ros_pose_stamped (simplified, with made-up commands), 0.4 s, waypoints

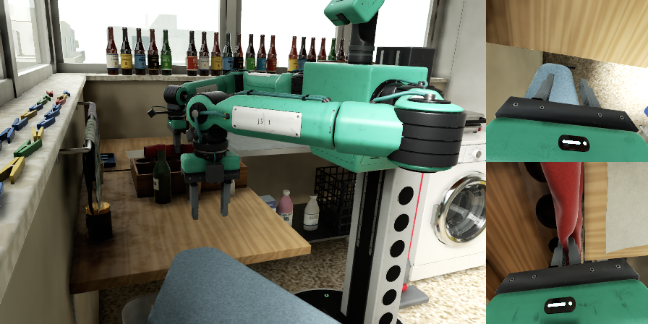R 501 -462 79, 0 0 -100, 1 -100 0, 7. L 600 242 132, 0 0 -100, -100 7 0, 51. Camera 828 925 450, -38 -88 -28, -92 39 3
right_pose: {position: {x: 0.5005, y: -0.4622, z: 0.0795}, orientation: {x: 1.000, y: 0.007, z: 0.002, w: 0.002}}
right_gripper: {position: 0.0073}
left_pose: {position: {x: 0.6000, y: 0.2423, z: 0.1315}, orientation: {x: -0.681, y: 0.732, z: -0.002, w: 0.000}}
left_gripper: {position: 0.0508}

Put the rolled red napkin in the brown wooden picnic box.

right_pose: {position: {x: 0.5048, y: -0.4003, z: 0.0748}, orientation: {x: 1.000, y: 0.007, z: 0.003, w: 0.001}}
right_gripper: {position: 0.0065}
left_pose: {position: {x: 0.6000, y: 0.2422, z: 0.1319}, orientation: {x: -0.681, y: 0.732, z: -0.003, w: 0.000}}
